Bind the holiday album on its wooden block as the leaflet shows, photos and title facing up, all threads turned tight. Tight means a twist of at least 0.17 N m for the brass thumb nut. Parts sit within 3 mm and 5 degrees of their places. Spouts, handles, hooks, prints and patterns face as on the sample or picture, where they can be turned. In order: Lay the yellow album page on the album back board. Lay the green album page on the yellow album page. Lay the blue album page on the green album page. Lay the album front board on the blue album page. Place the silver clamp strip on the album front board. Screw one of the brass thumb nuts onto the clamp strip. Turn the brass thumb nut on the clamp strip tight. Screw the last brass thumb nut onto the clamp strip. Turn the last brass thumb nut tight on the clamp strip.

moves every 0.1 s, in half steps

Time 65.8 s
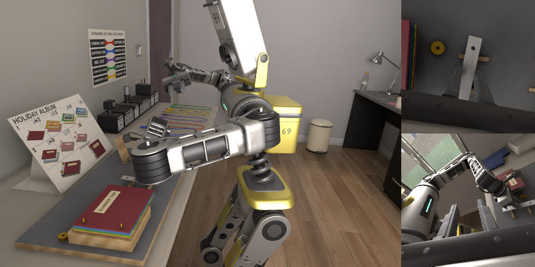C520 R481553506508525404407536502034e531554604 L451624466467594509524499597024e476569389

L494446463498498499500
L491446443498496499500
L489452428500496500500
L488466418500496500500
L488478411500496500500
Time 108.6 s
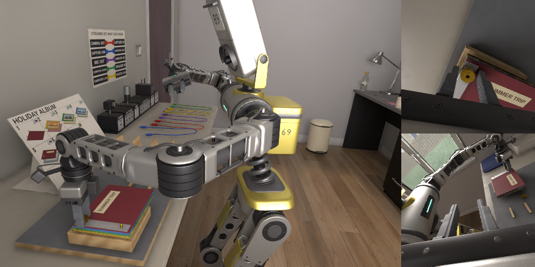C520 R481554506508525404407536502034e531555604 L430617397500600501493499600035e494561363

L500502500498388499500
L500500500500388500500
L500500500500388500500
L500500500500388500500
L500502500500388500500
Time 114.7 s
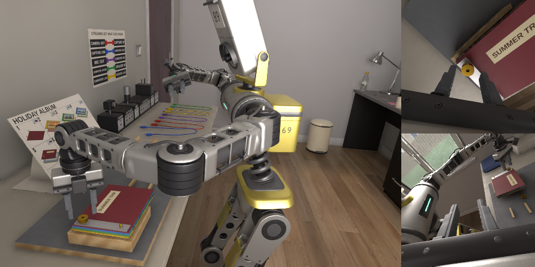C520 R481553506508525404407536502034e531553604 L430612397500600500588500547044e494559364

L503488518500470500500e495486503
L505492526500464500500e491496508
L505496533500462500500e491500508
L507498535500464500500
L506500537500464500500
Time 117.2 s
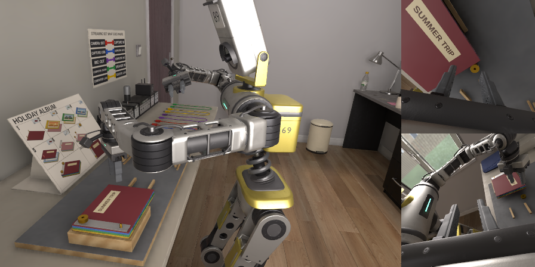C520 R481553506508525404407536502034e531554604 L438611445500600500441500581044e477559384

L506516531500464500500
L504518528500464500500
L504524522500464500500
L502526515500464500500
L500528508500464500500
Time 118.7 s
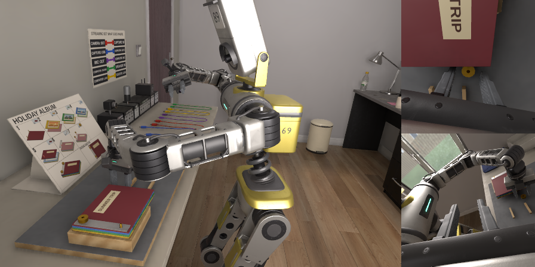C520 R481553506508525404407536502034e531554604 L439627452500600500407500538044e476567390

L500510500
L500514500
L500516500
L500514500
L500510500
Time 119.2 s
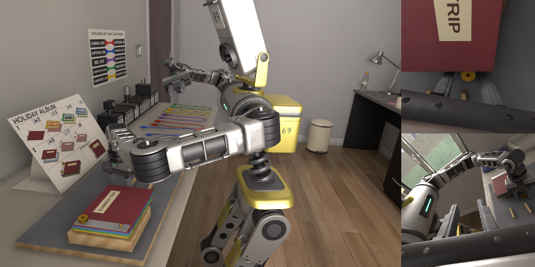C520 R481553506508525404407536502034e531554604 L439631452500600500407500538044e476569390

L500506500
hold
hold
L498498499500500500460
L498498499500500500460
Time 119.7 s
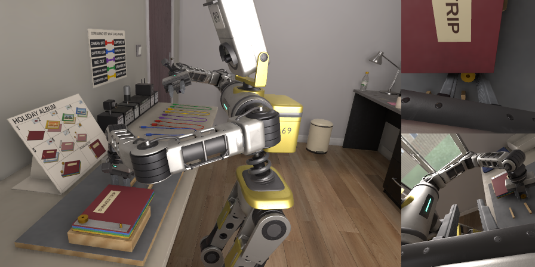C520 R481553506508525404407536502034e531554604 L439631452500600500407500538025e476569390

L500500500500500500468
hold
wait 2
L500490500500498500500
L500478500500496500500
L501458498499492502500
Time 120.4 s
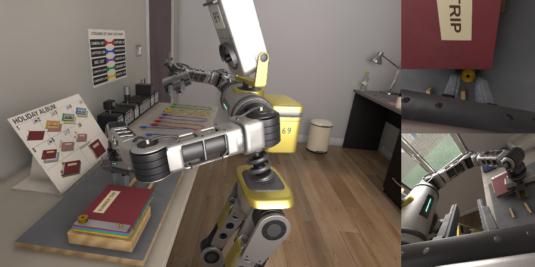C520 R481553506508525404407536502034e531554604 L439628452500600500407500536024e476568390

L501444496500490500500
L502432484500484500500
L507432469500480500500
L513444446500474500500
L519460424501470498500
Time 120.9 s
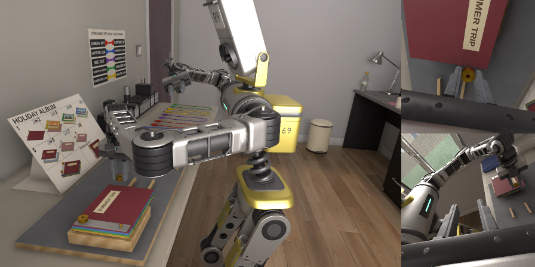C520 R481553506508525404407536502034e531554604 L441612443499600500402499518024e478561383

L524476409501466498500
L526490401500464500500
L527498399498464499500
L527500399499466498500e565494431
L526500401501466498500e568490438
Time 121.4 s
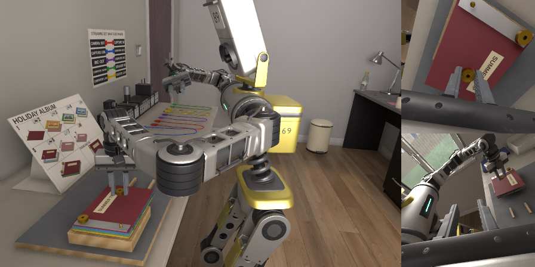C520 R481554506508525404407536502034e531554604 L448610417500600500401500486024e493560364

L523500407500464500500
L521500419498464499500
L517502432498466499500
L513502448500470500500
L509500461500474500500
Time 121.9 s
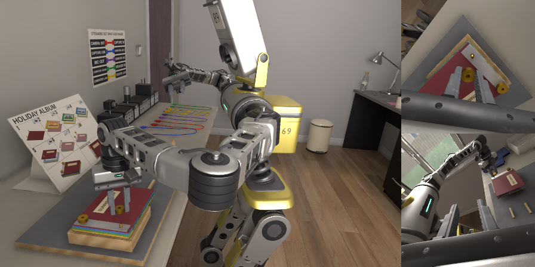C520 R481553506508525404407536502034e531554604 L453610398500600500410500456024e509559353

L507500477500480500500
L504500487498488499500
L502500494500494500500
L499500498500498500500
hold
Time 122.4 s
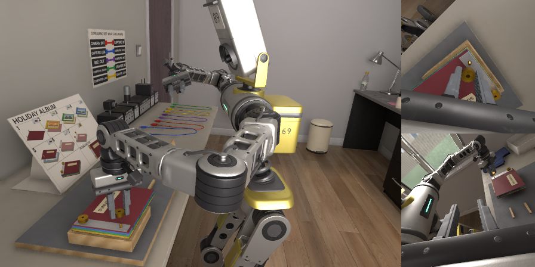C520 R481553506508525404407536502034e531554604 L454610395500600500414500449024e511559352

hold
L503504497
L504510493
L505514491
L505516491
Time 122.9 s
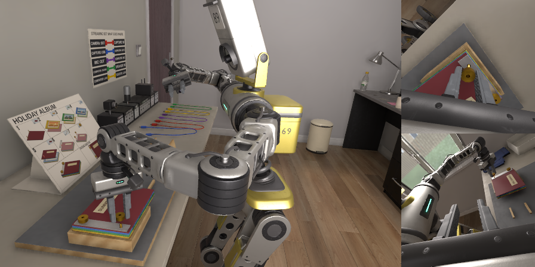C520 R481553506508525404407536502034e531554604 L455612394500600500414500449024e512559351

L504512493
L503508497
L500508500
L500508500
L500508500
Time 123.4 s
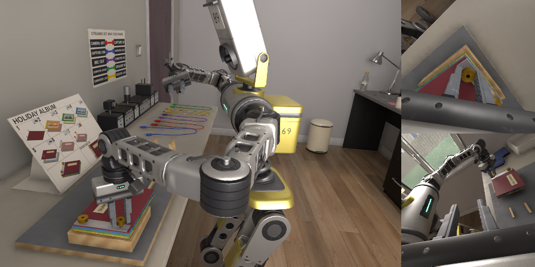C520 R481553506508525404407536502034e531554604 L455615393500600500414500449024e513560351

L500508500
L500506500
L500504500
L500502500
hold
hold
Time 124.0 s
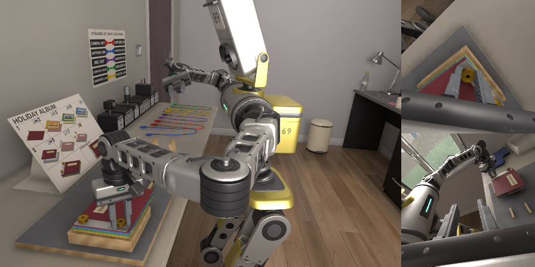C520 R481553506508525404407536502034e531554604 L455616393500600500414500449024e513560351

L500502500500544500500
L500502500500590500500
L500502500500610500500
L500502500500610500500e500496500
L500502500500610500500
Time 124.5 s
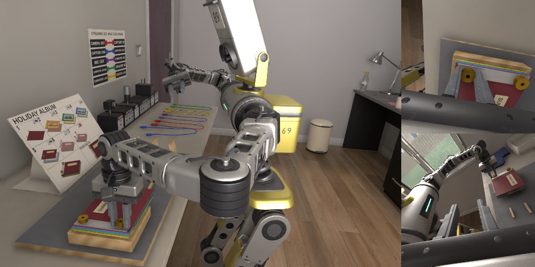C520 R481553506508525404407536502034e531554604 L455616393500600500404500529024e513560351

L502502501500612500500
L502502501500612500500
L500502500500610500500
L500502500500610500500
L500502500500612500500e503494497
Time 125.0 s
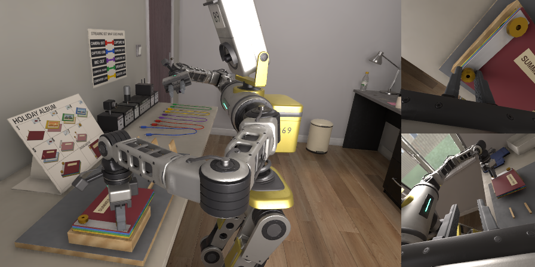C520 R481553506508525404407536502034e531553604 L455616393500600500474500597024e513561351

L501502498500612500500
L501502498500610500500
L501502498500610500500
L501502498500610500500
L501502498500612500500
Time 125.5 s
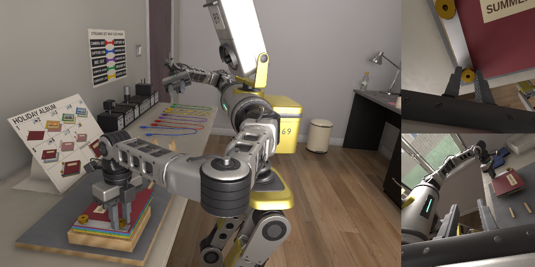C520 R481553506508525404407536502034e531554604 L455616393499600500569500572024e514560351

L501502498500612500500e500494500
L501502498500610500500
L501502498498610499500
L501502498498610499500
L500500500500612500500
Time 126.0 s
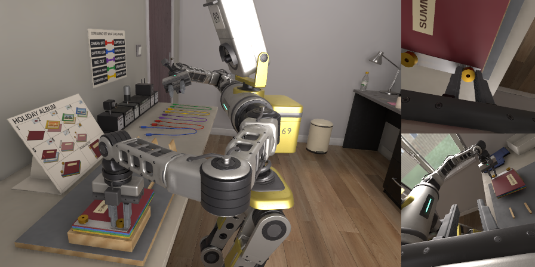C520 R481553506508525404407536502034e531554604 L455616393499600500598501479023e514560351

L500500500501612498500
L500500500500610500500
L500500500500610500500e498496501
L500500500500612500500
L500500500500612500500
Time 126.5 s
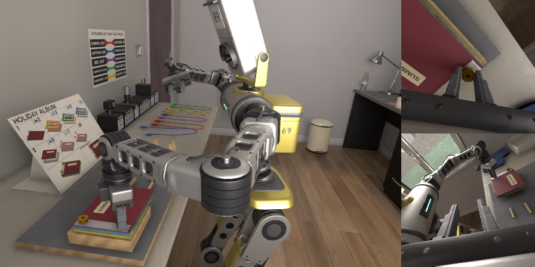C520 R481553506508525404407536502034e531554604 L455616393500600500533500405023e514559351

L500500500500610500500
L500500500500610500500
L500500500500604500500e498492499
L500500500500566500500
hold
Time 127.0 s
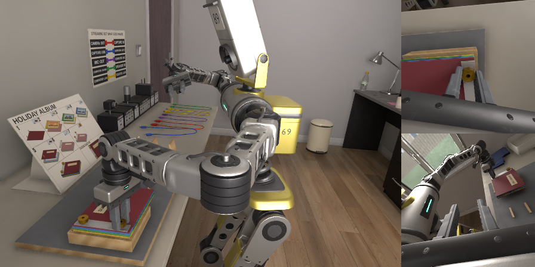C520 R481554506508525404407536502034e531555604 L455616393500600500455500411023e513559351

L500500500500504500500
hold
hold
L500502500500500500512
hold
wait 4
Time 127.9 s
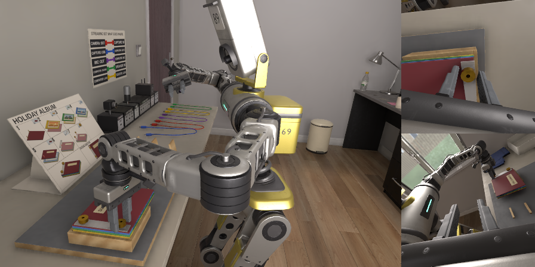C520 R481553506508525404407536502034e531555604 L455617393500600500455500411035e513559351

L500500500500492500500
L500498500500454500500
L500498500500412500500
L500500500500392500500
L500500500500388500500
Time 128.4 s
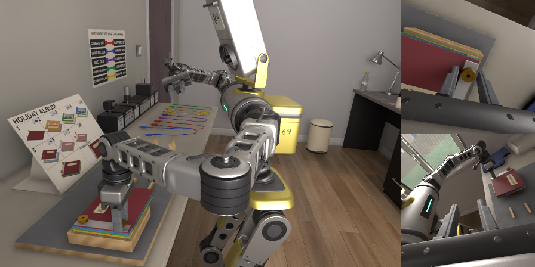C520 R481553506508525404407536502034e531555604 L455617393500600500506500400035e514559351

L500500500500388500500
L500500500500388500500
L500500500500388500500e500496500
L500500500500388500500
L500500500500388500500
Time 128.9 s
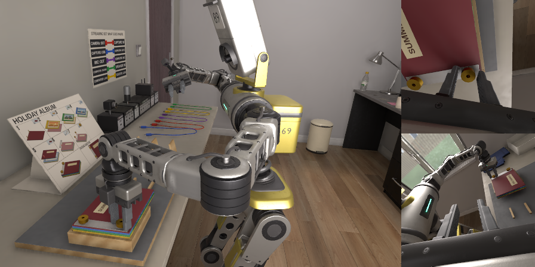C520 R481553506508525404407536502034e531554604 L455616393500600500589500454035e514559351

L500500500500388500500
L498500499500388500500
L500500500500388500500
L500500500500388500500e498496501
L500500500500388500500
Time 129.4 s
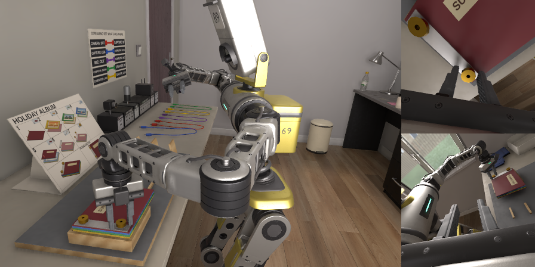C520 R481553506508525404407536502034e531554604 L455617393500600500585500553035e514560351

L500500500500388500500
L500500500500388500500
L500500500500386500500
L500500500500388500500
L500500500500388500500e498496501
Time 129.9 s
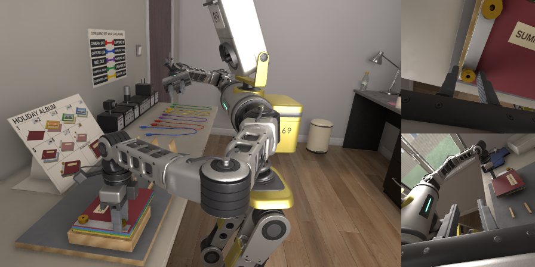C520 R481553506508525404407536502034e531554604 L455617393500600500498500600035e514560351

L500500500500388500500
L500500500500388500500
L500500500500388500500
L500500500500388500500
L500500500500388500500
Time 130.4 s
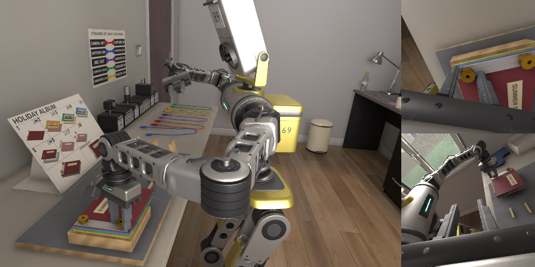C520 R481553506508525404407536502034e531553604 L455617393500600500413500549035e514561351

L500500500500388500500e498498501
L500500500500388500500
L500500500500388500500
L500500500500394500500
L500500500500432500500
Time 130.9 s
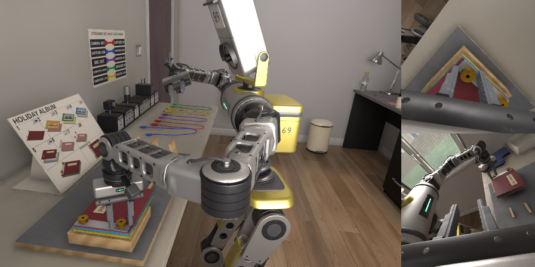C520 R481553506508525404407536502034e531553604 L455617393500600500408500460035e514561351

hold
hold
L500500500501500498465
hold
hold
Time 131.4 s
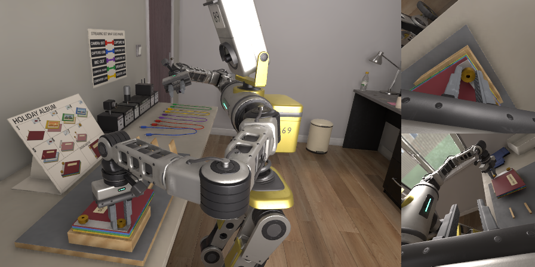C520 R481553506508525404407536502034e531553604 L455617393500600500418500442025e513561351

hold
L500500500500508500500
L500500500500546500500e501490498
L500500500500588500500
L500500500500608500500
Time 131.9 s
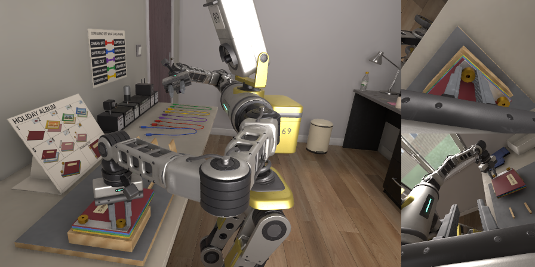C520 R481554506508525404407536502034e531554604 L455617393500600500404500472025e513560351

L500500500500612500500
L500500500500612500500
L500500500500612500500
L500500500500612500500
L500500500500612500500
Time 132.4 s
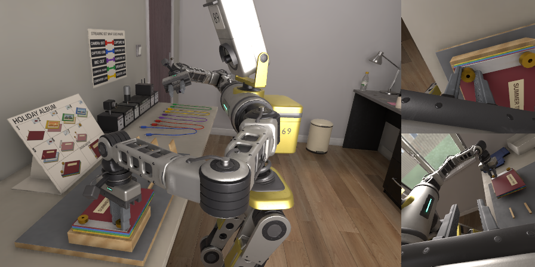C520 R481553506508525404407536502034e531554604 L455617393500600500427500568025e513561351

L500500500500612500500e500496500
L500500500500612500500
L500500500500612500500
L500500500500614500500
L500500500500614500500
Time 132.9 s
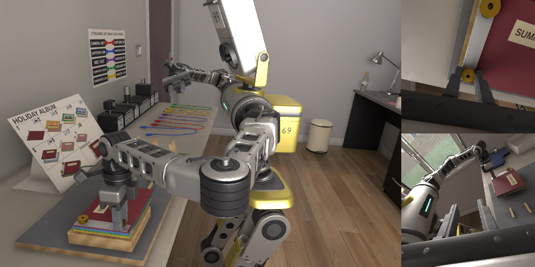C520 R481553506508525404407536502034e531554604 L455617393500600500521500598025e513560351

L500500500500612500500e501492498
L500500500500612500500
L500500500500612500500
L500500500500612500500
L500500500500612500500
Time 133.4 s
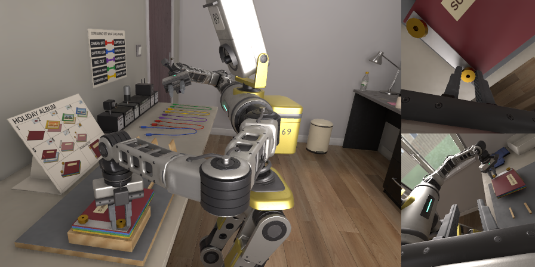C520 R481553506508525404407536502034e531555604 L455617393500600500595500532025e514560351

L500500500500612500500
L500500500500612500500
L500500500500614500500e498494501
L500500500500614500500
L500500500500612500500
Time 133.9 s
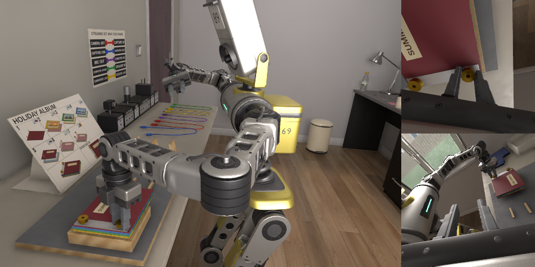C520 R481553506508525404407536502034e531554604 L455617393500600500576500435025e514559351

L500500500500612500500
L500500500500612500500
L500500500500612500500
L500500500500612500500
L500500500500606500500e501492498
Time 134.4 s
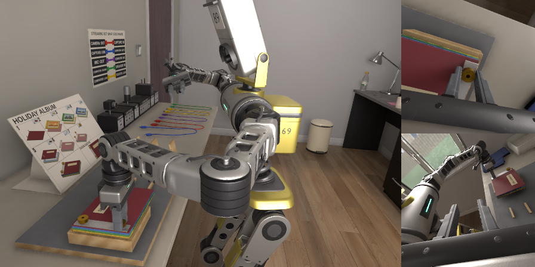C520 R481553506508525404407536502034e531554604 L455617393500600500483500401025e514560351

L500500500500566500500
L500500500500524500500
hold
hold
L500500500500500500511
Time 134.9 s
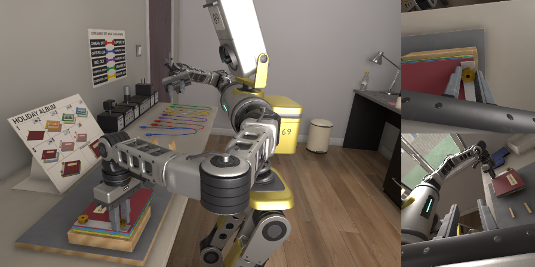C520 R481553506508525404407536502034e531555604 L455617393500600500455500411025e513559351

hold
L500500500500492500500
L500500500500454500500
L500500500500412500500
L500500500500392500500
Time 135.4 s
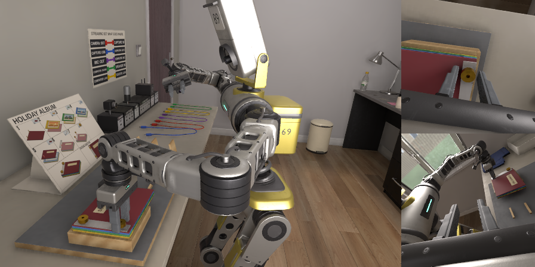C520 R481553506508525404407536502034e531555604 L455617393500600500486500401036e513559351

L500500500500388500500
L500500500500388500500
L500500500500388500500
L500500500500388500500e500496500
L500500500500388500500
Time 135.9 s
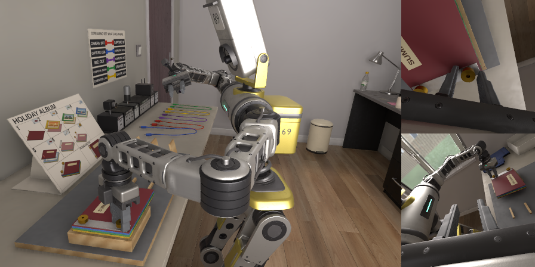C520 R481553506508525404407536502034e531554604 L455617393500600500578500437036e514560351

L500500500500388500500
L500500500500388500500
L500500500500388500500
L500500500500388500500
L500500500500388500500e498496501
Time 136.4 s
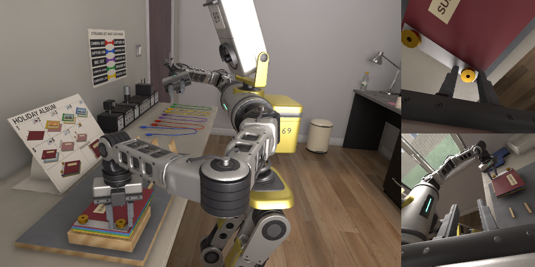C520 R481553506508525404407536502034e531554604 L455617393500600500594500534036e513560351

L500500500500388500500
L500500500500388500500
L500500500500388500500
L500500500500388500500
L500500500500388500500
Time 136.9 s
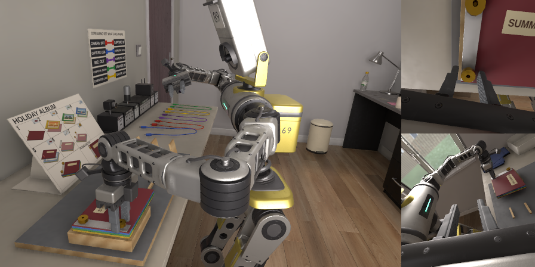C520 R481553506508525404407536502034e531553604 L455617393500600500519500598036e513560351

L500500500500388500500e501492498
L500500500500388500500
L500500500500386500500
L500500500500386500500
L500500500500388500500
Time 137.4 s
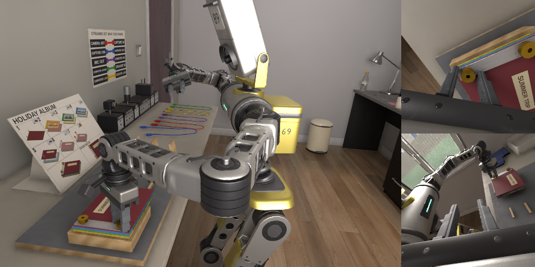C520 R481553506508525404407536502034e531554604 L455617393500600500425500566036e514560351

L500500500500388500500
L500500500500388500500
L500500500500388500500
L500500500501388498500e495496503
L500500500501396498500
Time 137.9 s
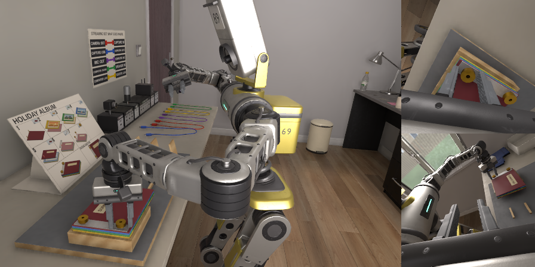C520 R481553506508525404407536502034e531554604 L455617393500600500405500469036e514561351

L500500500500434500500
hold
L500500500500496500500
L500500500500500500465
hold
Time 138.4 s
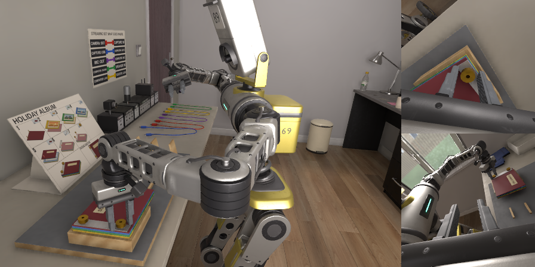C520 R481553506508525404407536502034e531554604 L455617393500600500418500443027e514560351

hold
hold
L500500500500508500500
L500500500500546500500
L500500500500586500500
